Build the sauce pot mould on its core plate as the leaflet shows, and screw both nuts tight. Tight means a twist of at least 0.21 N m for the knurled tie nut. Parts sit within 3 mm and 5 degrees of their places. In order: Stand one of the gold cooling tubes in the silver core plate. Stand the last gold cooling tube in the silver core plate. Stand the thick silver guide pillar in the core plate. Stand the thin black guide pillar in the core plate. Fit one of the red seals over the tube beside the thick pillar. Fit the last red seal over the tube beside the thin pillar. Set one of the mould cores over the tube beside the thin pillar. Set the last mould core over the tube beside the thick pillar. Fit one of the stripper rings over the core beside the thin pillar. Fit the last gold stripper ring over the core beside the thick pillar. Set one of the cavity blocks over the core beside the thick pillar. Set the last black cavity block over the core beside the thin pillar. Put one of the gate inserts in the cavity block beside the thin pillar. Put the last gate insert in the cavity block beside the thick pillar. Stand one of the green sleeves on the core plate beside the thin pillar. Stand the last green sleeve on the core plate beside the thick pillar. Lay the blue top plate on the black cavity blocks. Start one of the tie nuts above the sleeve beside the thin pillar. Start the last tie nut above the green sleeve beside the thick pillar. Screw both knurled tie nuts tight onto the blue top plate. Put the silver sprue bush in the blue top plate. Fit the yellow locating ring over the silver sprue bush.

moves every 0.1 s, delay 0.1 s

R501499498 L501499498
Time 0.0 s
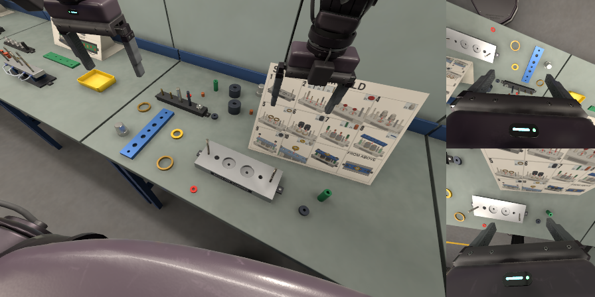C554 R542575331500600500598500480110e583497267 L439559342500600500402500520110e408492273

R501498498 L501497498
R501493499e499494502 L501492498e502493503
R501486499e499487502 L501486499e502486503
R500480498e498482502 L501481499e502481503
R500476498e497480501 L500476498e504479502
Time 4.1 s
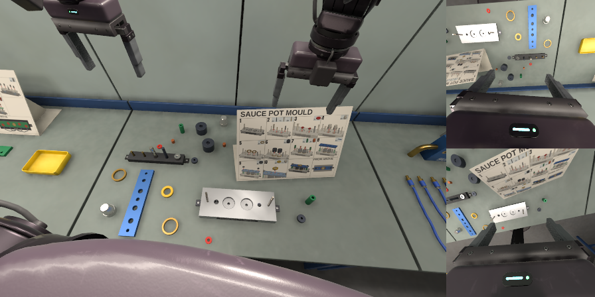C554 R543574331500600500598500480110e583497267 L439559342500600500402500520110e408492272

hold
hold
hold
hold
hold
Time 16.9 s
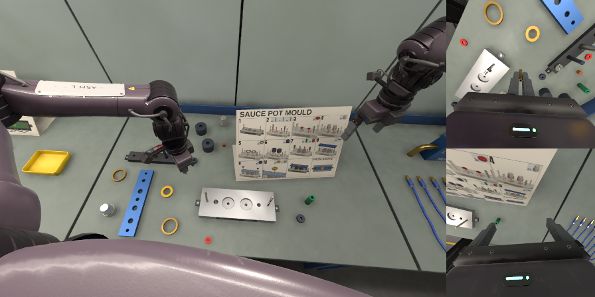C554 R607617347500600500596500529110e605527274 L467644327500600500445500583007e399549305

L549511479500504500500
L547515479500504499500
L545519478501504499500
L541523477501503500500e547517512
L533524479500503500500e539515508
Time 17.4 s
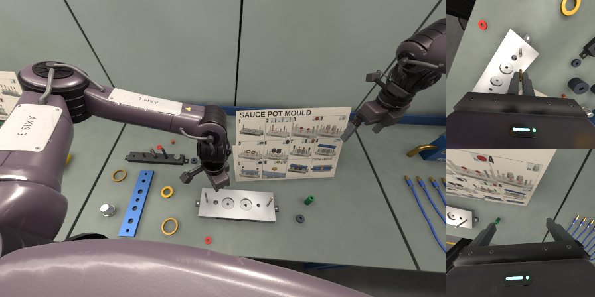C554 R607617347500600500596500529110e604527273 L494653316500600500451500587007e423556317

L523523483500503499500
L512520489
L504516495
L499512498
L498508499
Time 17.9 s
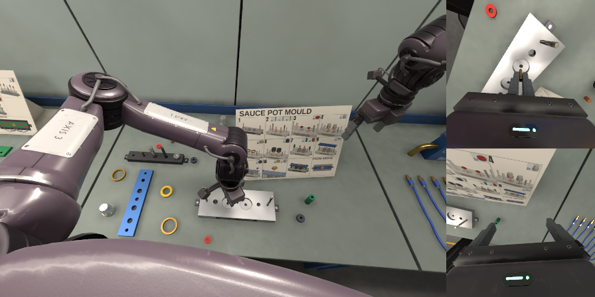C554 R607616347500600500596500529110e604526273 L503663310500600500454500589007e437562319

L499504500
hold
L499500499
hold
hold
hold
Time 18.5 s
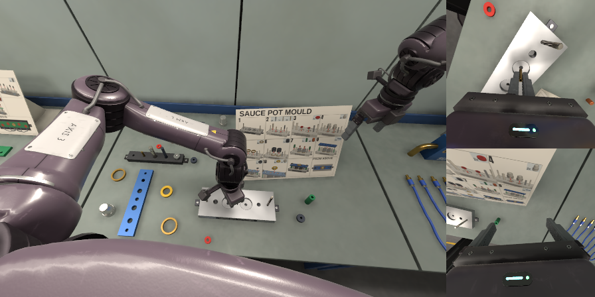C554 R607616347500600500596500529110e604526273 L503665310500600500454500589007e437564319

hold
hold
L497500500
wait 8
L498500499
L498501499
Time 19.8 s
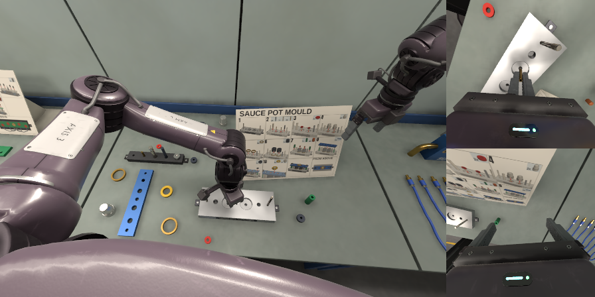C554 R607616347500600500596500529110e604526273 L503665310500600500454500589007e437564319

L498502498
L499504499
L499505499
L499505499
L499504499
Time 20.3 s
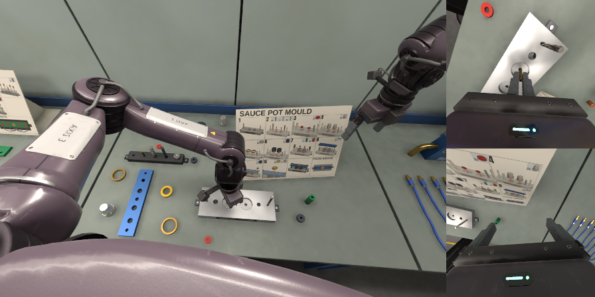C554 R607616347500600500596500529110e604526273 L502667310500600500454500589007e437565319

L499504499
L499505499
L498505499
L498505499
L498505499
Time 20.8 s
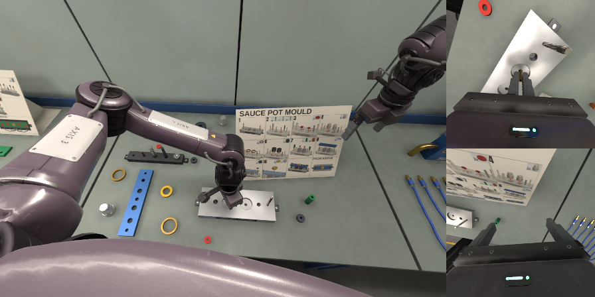C554 R607616347500600500596500529110e604526273 L502670310500600500454500589007e437566318

L498505499
L498505499
L498504499
L499499499500500500500
L498499499
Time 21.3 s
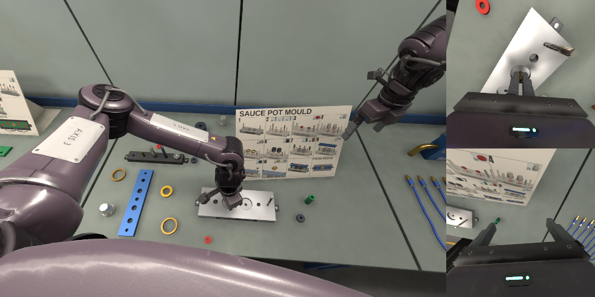C554 R607616347500600500596500529110e604526274 L502672310500600500454500589007e437568318

hold
hold
hold
hold
L498499499500500501523
hold
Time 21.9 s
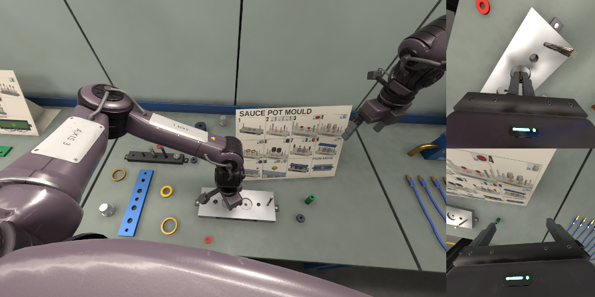C554 R607616347500600500596500529110e604526273 L502672310501600500454500589007e437568318

hold
hold
hold
hold
hold
L499492500
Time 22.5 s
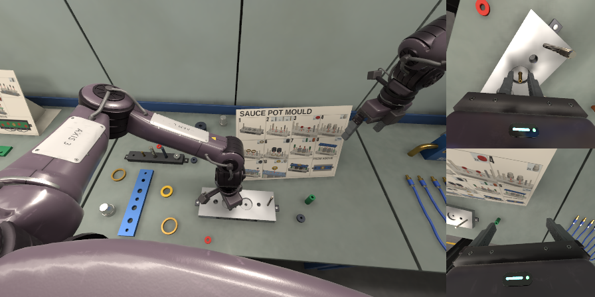C554 R607616347500600500596500529110e604526273 L502672310500600500454500589030e438568318

L498483500
L491476506
L483474515500501500500
L474475523
L467478527500501500500
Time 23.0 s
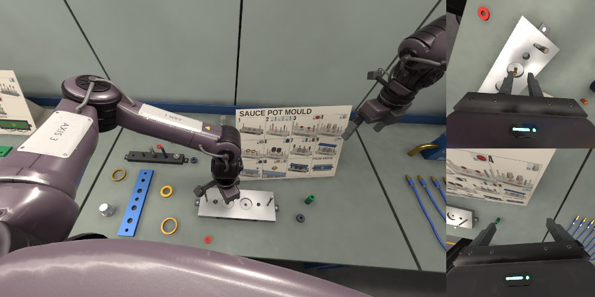C554 R607616347500600500596500529110e604526273 L498663314500600500454500589030e432562318

L464481529500501500500e467482493
L463483529499502500500e471482492
L462484529
L461486528500501500500
L459487526
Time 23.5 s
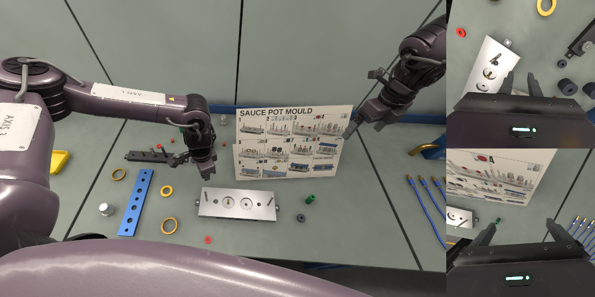C554 R607615347500600500596500529110e604526273 L481652328500600500456500590030e414552313

L458489525500501500500
L457491525e479492487
L456493523500502501500e484492489
L456495521e484495489
L455497519501501500500
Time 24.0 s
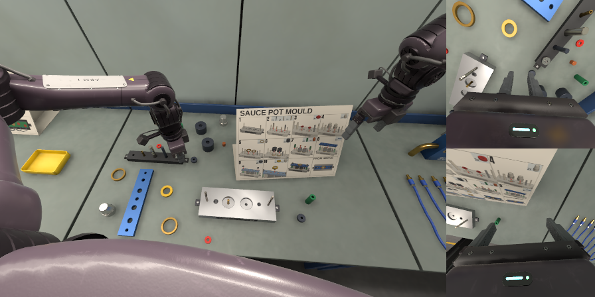C554 R607615347500600500596500529110e605526273 L456646344500600499459501591030e400548305

L453500518501501500500
L452503516
L453506515500501500500
L454510514500502500500
L456514515
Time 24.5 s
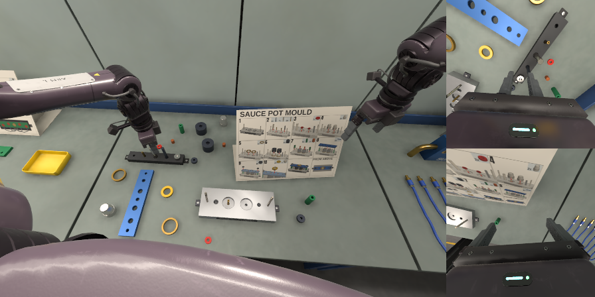C554 R607616347500600500596500529110e605527273 L430649354501600500461501592030e391549297

Re496502504 L460518516501501501500e506504506
L469521514
L480522511
L490520505500501500500
L498515501
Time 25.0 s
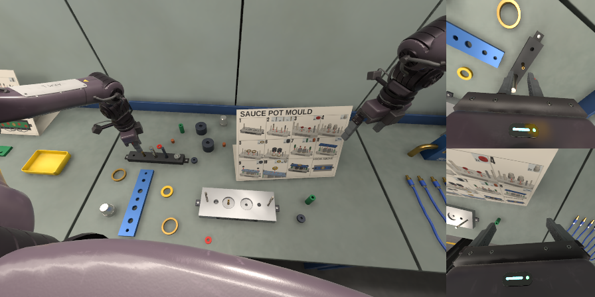C554 R607616347500600500596500529110e605526273 L410659362500600500462500593030e393552299

L500509499
L501504498
hold
hold
hold
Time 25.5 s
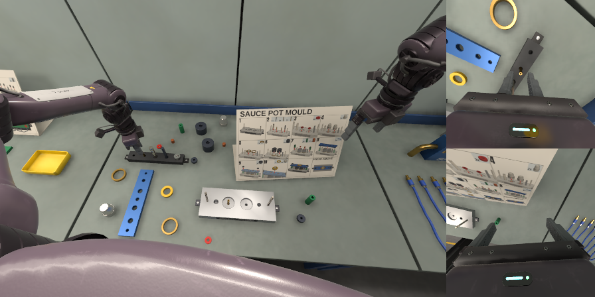C554 R607616347500600500596500529110e605526273 L409664363500600500463500593030e394555300

hold
hold
L502498498
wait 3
L501508499
L501516499
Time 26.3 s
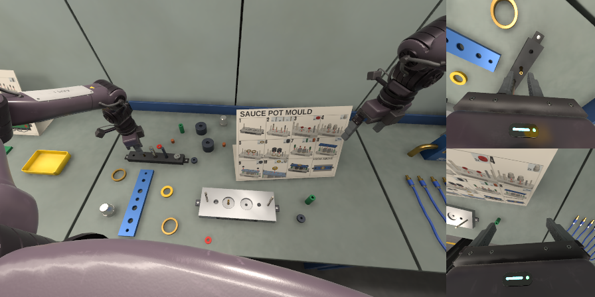C554 R607616347500600500596500529110e605526273 L410664362500600500463500593030e394555300

L501516498
L501512499
L500507499
L500503498
L501501498
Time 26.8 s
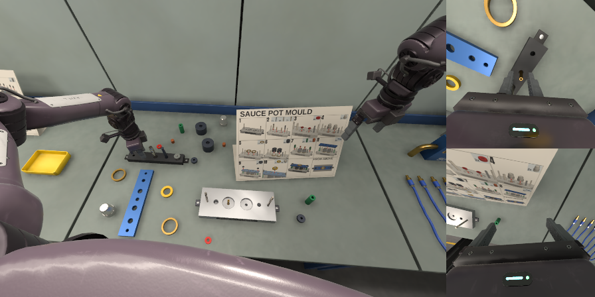C554 R607616347500600500596500529110e605526273 L410672362500600500463500593030e397559302

hold
hold
L500499499
hold
hold
L500499498500500500470
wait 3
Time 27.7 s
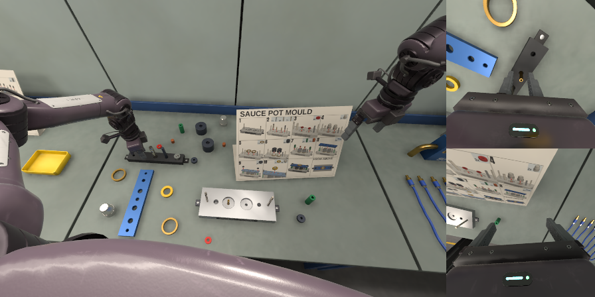C554 R607616347500600500596500529110e605526273 L410673362500600500463500593030e397559302

hold
hold
hold
hold
L501497498
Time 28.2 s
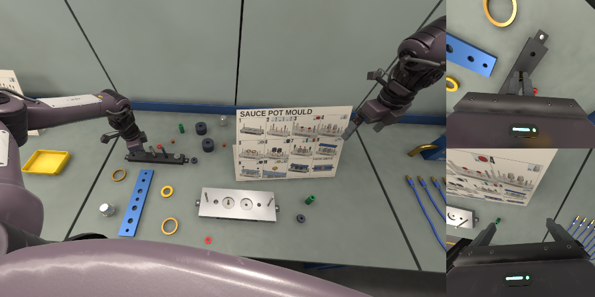C554 R607616347500600500596500529110e605526273 L410673363500600500463500593007e397559302

L501489498
L501479497
L504469493
L509463487e489482492
L518464479
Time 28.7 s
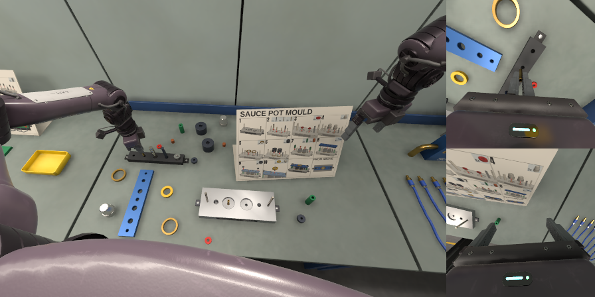C554 R607616347500600500596500529110e605526273 L411662361500600500463500593007e393555299

L528469472
L537476470
L541483470
L544487472
L546490474500500500500e510494511
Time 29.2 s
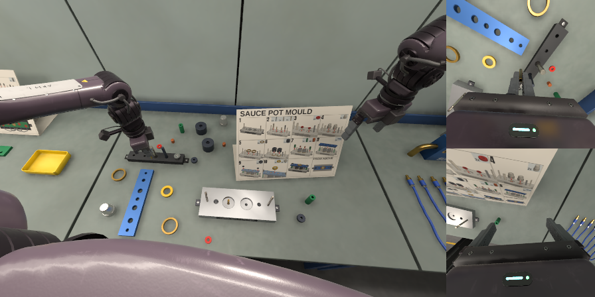C554 R607616347500600500596500529110e605526274 L429648347500600500463500593007e387549293

L547493475
L548494476
L549496476
L549497478
L549498479e533499525
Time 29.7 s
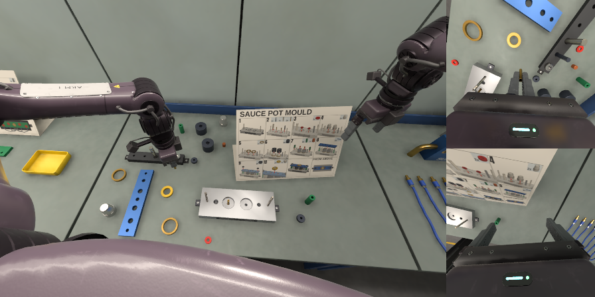C554 R607616347500600500596500529110e605526274 L453646335500600500463500593007e394548300

L549500479
L549501479
L549502479500499500500
L549504480e545505520
L549506481e547506517
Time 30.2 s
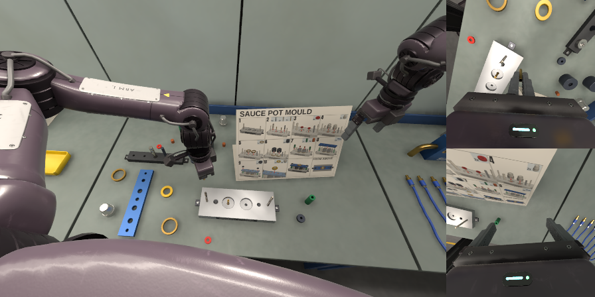C554 R607616347500600500596500529110e604526273 L484646323499600500462500593007e414550313

L549508480e550509513
L548510480
L546513481
L543517480
L533520483
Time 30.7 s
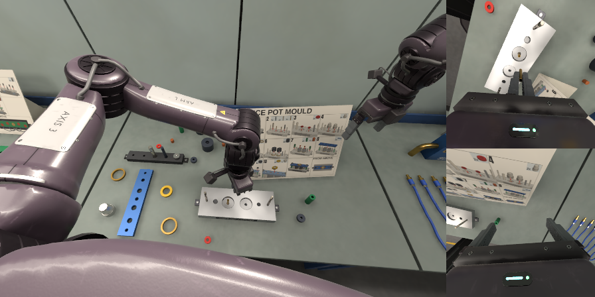C554 R607615347500600500596500529110e604526273 L511652313499600500462500593007e441554320

L522522489
L511521494
L502517497e507507498
L498512499
L499507499
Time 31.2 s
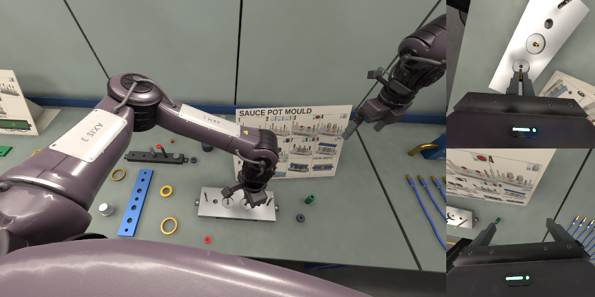C554 R607616347500600500596500529110e604526273 L520663309499600500462500593007e454562319

L499503499
L499501499
hold
hold
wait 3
L497500500
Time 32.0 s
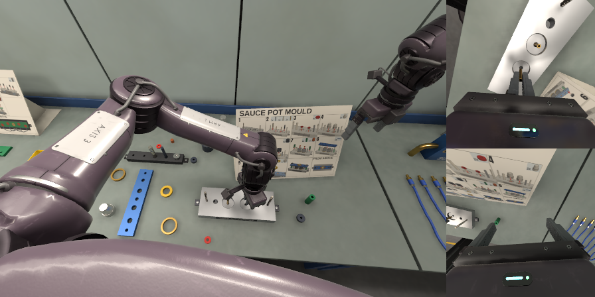C554 R607616347500600500596500529110e604526273 L520665309500600500462500593007e455563319

hold
hold
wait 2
L498500499
L498502499
L498504499
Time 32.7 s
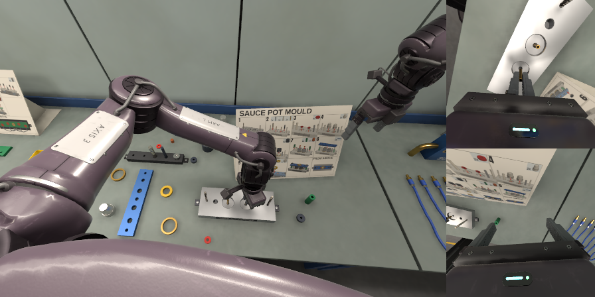C554 R607616347500600500596500529110e604526273 L519665309500600500462500593007e454564319

L499505499
L499505499
L499504499
L499504499
L499505499
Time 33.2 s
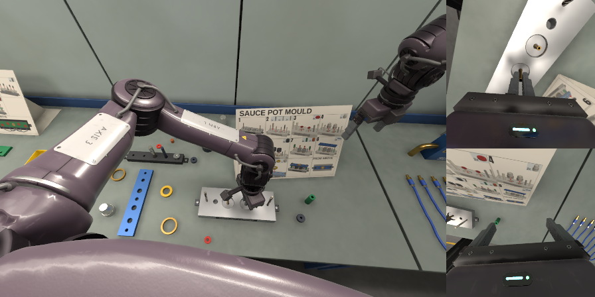C554 R607616347500600500596500529110e604526273 L519668309499600500462500593007e454565318

L498505499
L498505499
L498505499
L498505499
L498505499
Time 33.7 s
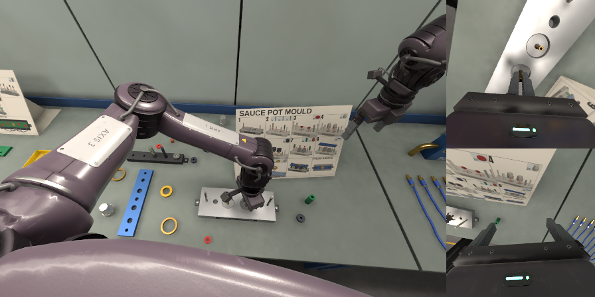C554 R607616347500600500596500529110e604526273 L519671309500600500462500593007e455567318

L498504499
L499499499
L498499499
hold
hold
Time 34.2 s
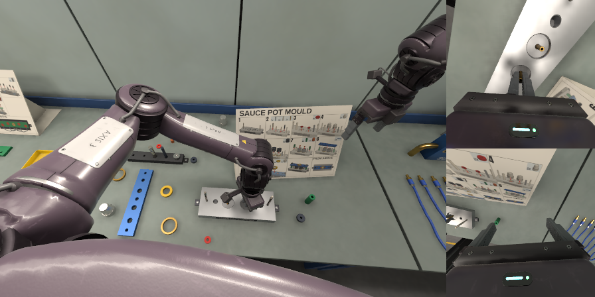C554 R607616347500600500596500529110e604526274 L519672309500600500463500593007e455568318

hold
hold
L498499499500500500531
hold
hold
hold
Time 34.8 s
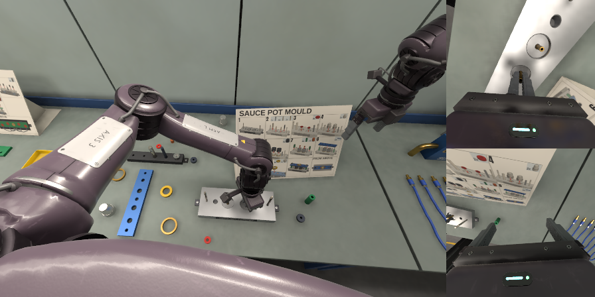C554 R607616347500600500596500529110e604526273 L519672309500600500462500593007e454568318

hold
hold
hold
hold
hold
L499492499
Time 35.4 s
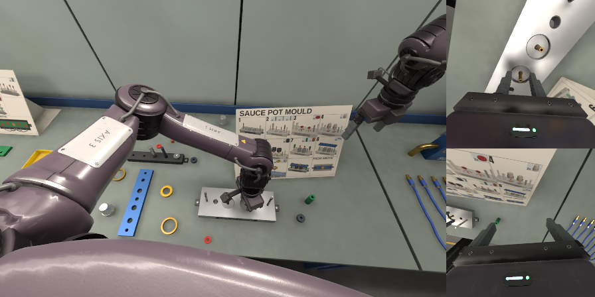C554 R607616347500600500596500529110e604526273 L519672309500600500462500593038e455568318

L498483500
L491476503
L482471508
L471469513500501500500
L465469517
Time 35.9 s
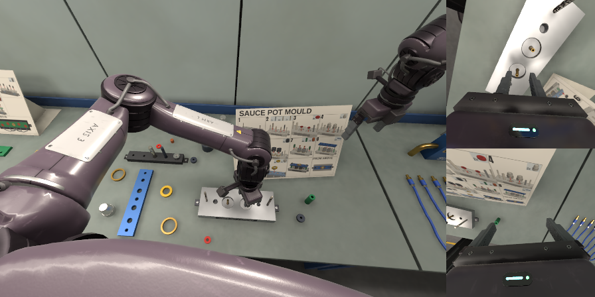C554 R607616347500600500596500529110e604526273 L515662311500600500462500593038e449562319

L462471519e462478500
L461473520e462478497
Re496501505 L460476520500501500500e461481494
L459479521
L457483522
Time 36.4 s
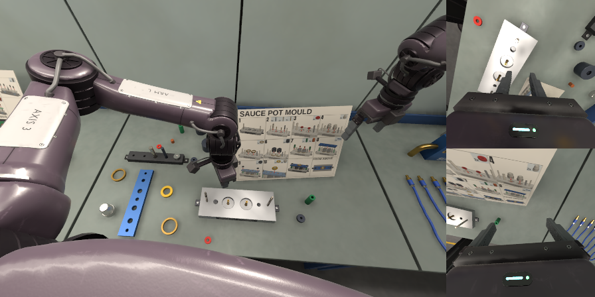C554 R607616347500600500596500529110e604526273 L495647322500600500464500593038e427551318

L456486523500501501500e467486487
L455490524e471481486
L456493524e475487486
L456497524500501500500e476497486
L455501524e477500486
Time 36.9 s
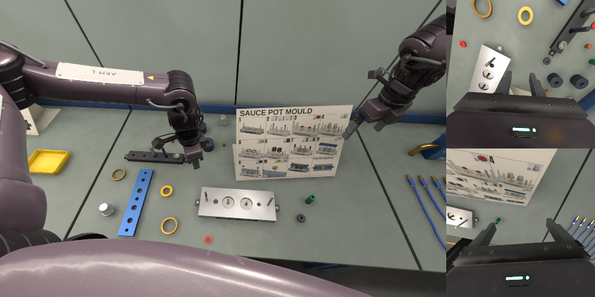C554 R607615347500600500596500529110e604526273 L471640335500600500465500594038e407542310

L455503524e482502488
L455505524e486503490
L456508524500501500500e489506492
L457509523
L457511523
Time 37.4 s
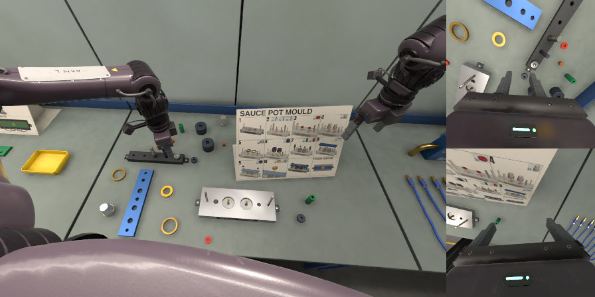C554 R607616347500600500596500529110e605526273 L446642349500600500467500594038e396544302

L458513523
L463514519
L470513515501501501500
L481511510
L490510505
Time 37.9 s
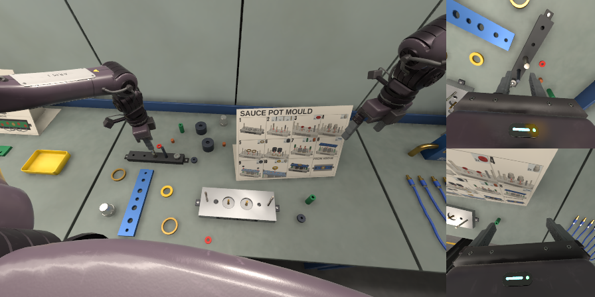C554 R607615347500600500596500529110e605526273 L424650360500600500468500595038e394547300

L496507501
L500504499
hold
hold
L500499498
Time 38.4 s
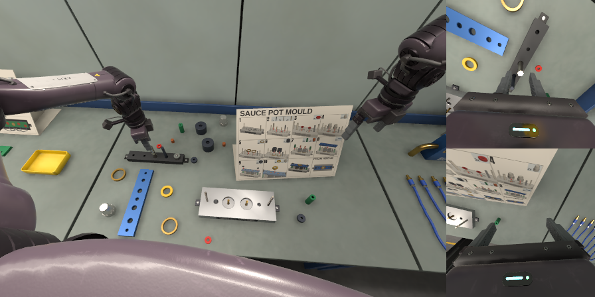C554 R607615347500600500596500529110e605526273 L422654362500600500468500595038e395549301

hold
hold
L501499498
hold
L501499498
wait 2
L501505498
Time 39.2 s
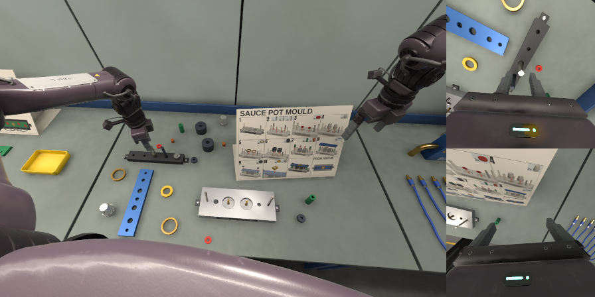C554 R607615347500600500596500529110e605526273 L422654362500600500468500595038e395549301

L501512499
L500516499
L500517499
L501515498
L500510499
